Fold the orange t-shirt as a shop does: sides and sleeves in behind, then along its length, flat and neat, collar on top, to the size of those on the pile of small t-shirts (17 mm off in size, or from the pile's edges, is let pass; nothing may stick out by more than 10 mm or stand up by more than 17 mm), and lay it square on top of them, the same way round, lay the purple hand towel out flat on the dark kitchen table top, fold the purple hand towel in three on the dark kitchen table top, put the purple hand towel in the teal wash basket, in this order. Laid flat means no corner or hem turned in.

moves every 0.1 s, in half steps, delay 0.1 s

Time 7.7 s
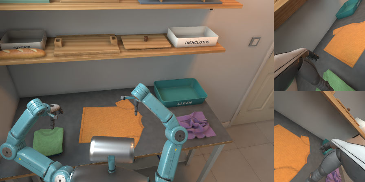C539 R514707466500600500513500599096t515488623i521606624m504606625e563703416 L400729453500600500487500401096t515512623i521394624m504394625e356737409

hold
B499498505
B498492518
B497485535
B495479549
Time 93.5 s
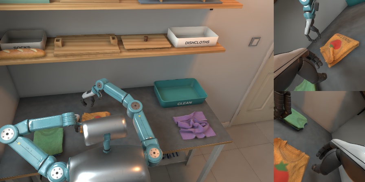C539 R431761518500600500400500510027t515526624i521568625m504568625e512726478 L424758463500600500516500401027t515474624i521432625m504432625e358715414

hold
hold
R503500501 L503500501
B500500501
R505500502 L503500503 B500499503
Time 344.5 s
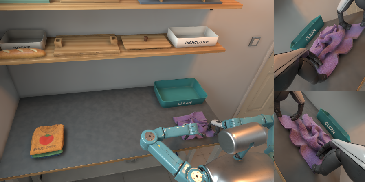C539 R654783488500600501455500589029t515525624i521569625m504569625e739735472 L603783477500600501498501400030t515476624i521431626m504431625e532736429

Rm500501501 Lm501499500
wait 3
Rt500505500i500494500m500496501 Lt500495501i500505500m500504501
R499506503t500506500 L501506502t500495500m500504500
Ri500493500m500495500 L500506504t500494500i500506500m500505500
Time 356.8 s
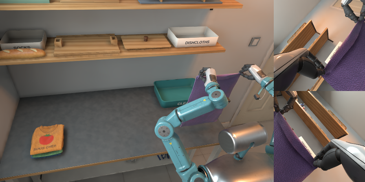C539 R657654489481557580464420549000t516537625i521551626m504551625e727693457 L597654475481558579489579440000t515461625i521449625m505447626e547692416

hold
hold
hold
hold
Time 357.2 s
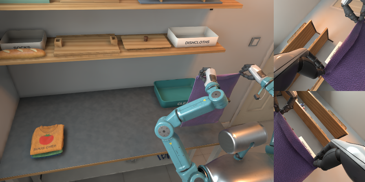C539 R657654489481557580464420549000t516537625i521551626m504551625e727693457 L597654475481558579489579440000t515461625i521449625m505447626e547692416

hold
hold
hold
hold
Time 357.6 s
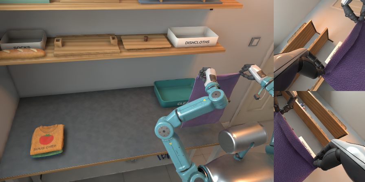C539 R657654489481557580464420549000t516537625i521551626m504551625e727693457 L597654475481558579489579440000t515461625i521449625m505447626e547692416

hold
hold
hold
hold
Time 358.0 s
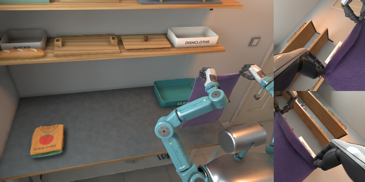C539 R657654489481557580464420549000t516537625i521551626m504551625e727693457 L597654475481558579489579440000t515461625i521449625m505447626e547692416

hold
B499504500
B498512500
B496520500
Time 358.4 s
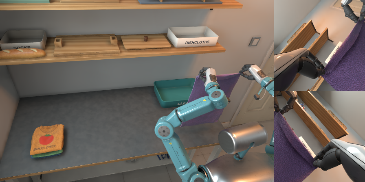C539 R657654488481557580464420549000t516537625i521551626m504551625e725693456 L596654475481558579489579440000t515461625i521449625m505447626e545692415

B493528499
B491536499
B490544499
B489550499
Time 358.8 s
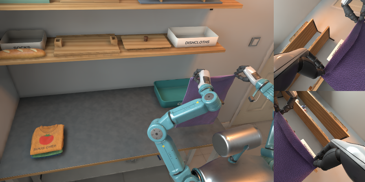C539 R644654482481557580464420549000t516537625i521551626m504551625e711693449 L584653468481558579489579440000t515461625i521449625m505447626e531692408

R498500501 B488555499
B487559499
B486562499
B486565499
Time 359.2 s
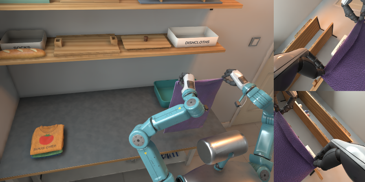C539 R621654471481557580464420549000t516537625i521551626m504551625e687693437 L561654457482558580489579440000t515461625i521449625m505447626e507692396

B485566499
B485566498
B486565498
B486563499
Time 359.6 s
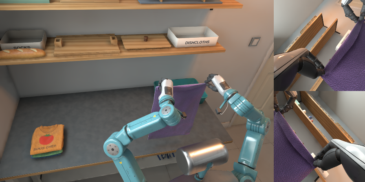C539 R594653457482557580464420549000t516537625i521551626m504551625e660693424 L534653444482558580488579440000t515461625i521449625m505447626e480692384

B486560499
B487555499
B489550499
B491544499
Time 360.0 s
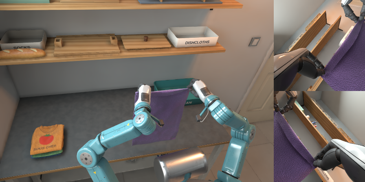C539 R573653447482557580465420549000t516537625i521551626m504551625e643693415 L512654434482558580488579440000t515461625i521449625m505447626e462692375

B492537499
B493530500
B495522500
B497513500
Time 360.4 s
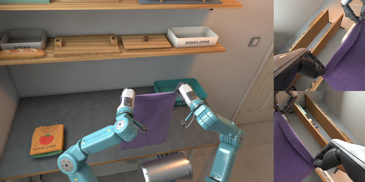C539 R556653439482557580465420549000t516537625i521551626m504551625e625693406 L496654426482558580488579440000t515461625i521449625m505447626e444692367

B499505500
hold
hold
hold
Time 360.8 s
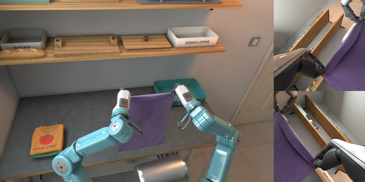C539 R554654438482557580465420549000t516537625i521551626m504551625e624693406 L494654425482558580488579440000t515461625i521449625m505447626e443692367

hold
hold
R500500500 L500500500
hold
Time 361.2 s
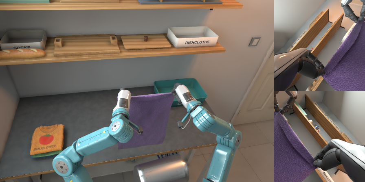C539 R554654438482557580465420549000t516537625i521551626m504551625e624693406 L494654425482558580488579440000t515461625i521449625m505447626e443692367

hold
hold
hold
hold
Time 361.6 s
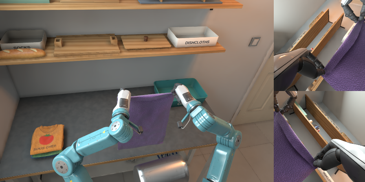C539 R554654438482557580465420549000t516537625i521551626m504551625e623693406 L494654425482558580488579440000t515461625i521449625m505447626e443692367

hold
hold
hold
hold
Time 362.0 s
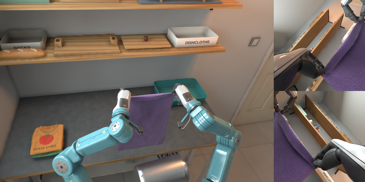C539 R554654438482557580465420549000t516537625i521551626m504551625e623693406 L494654425482558580488579440000t515461625i521449625m505447626e443692367

hold
hold
hold
hold
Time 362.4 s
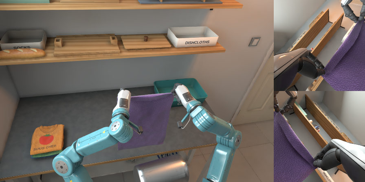C539 R554654438482557580465420549000t516537625i521551626m504551625e623693406 L494654425482558580488579440000t515461625i521449625m505447626e443692367

hold
hold
hold
hold
R500516496493500498500 L500516494493500498500
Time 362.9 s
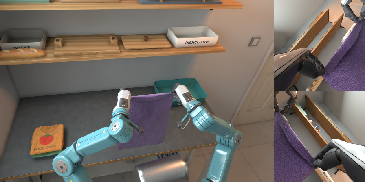C539 R554654438482557580465420549000t516537625i521551626m504551625e623693406 L494654425482558580488579440000t515461625i521449625m505447626e443692367

R501532491486500497500 L502532489486500497500
R500540489483500495500 L501538487484498497500
R500542489483500495500 L501540487484498497500
R500542487482498496500 L501544487482500496500
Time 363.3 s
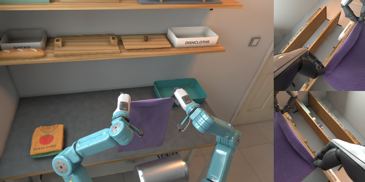C539 R554661436484565574463426556000t516537625i521551626m504551625e624694406 L494660423483565574490573433000t515461625i521449625m505447626e443693367

R500544489482498496500 L500546487481500494500
R499546492482500496500 L500546489481498494500
R498548494479500495500 L500548494480498497500
R499550496479500495500 L501550497480500497500
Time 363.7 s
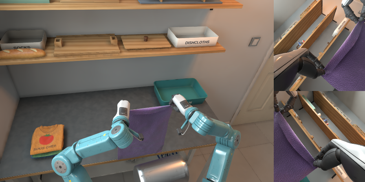C539 R554671434485575564460436566000t516536625i521551626m504551625e624696408 L494671420485575564493564423000t515461625i521450625m505447626e442694368

R500554500479500495500e505512509 L500552500479500495500e491512505
R499556503479500495500e507514508 L499556503479500495500
R499556503479500495500 L499558503479500495500
R498560505479500495500 L497560503479500495500e484512497
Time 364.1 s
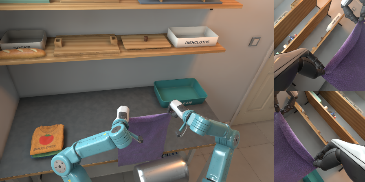C539 R554683433488584552458448575000t516536625i521551626m504551625e625698410 L494683419488585552495552415000t515461625i521450625m505447626e440697369

R498560505479500495500e512516508 L497560503479500495500e482510492
R499560503479500495500e517512500 L497560503477500496500e485514501
R498562505477500496500e512514504 L498562505477500496500e485516501
R496562508477500496500 L496560506477500496500e486512497
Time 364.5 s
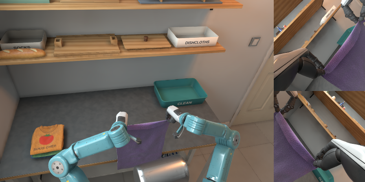C539 R554698434492593536456464582000t516536625i521551626m504551625e627703412 L494698420492593536497536407000t515462625i521450625m505447626e436701370

R496558506479500495500 L496558506479500495500e487514499
R495556510482500496500e508514505 L495556510482500496500
R494554519486500497500e513512501 L492554520486500497500
R492550531489500498500 L492552531489500498500
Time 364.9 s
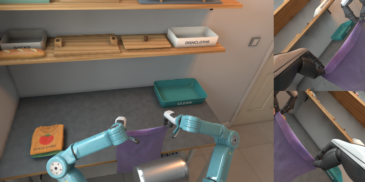C539 R553709435494597524455476586000t516536625i521551626m504550625e628706413 L493709421494597524498524403000t515462625i521450625m505448626e434704370

R490550542487500499500 L490550542489500498500
R490550553486500497500 L489548551486500497500
R490548555488498496500 L488548555486500497500
R488546555489500498500 L488546555489500498500
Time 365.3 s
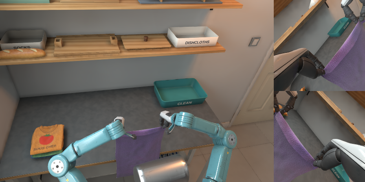C539 R551720444497599515455485588000t516536625i521550626m504550625e628711417 L491720430497599515498515401000t515462625i521450625m505448626e432710374

R489544557489500498500 L488546555489500498500
R490544553490500497500 L488544554490500497500
R489544551491500499500 L488544549490500497500
R490542548491500499500 L490542548493500498500
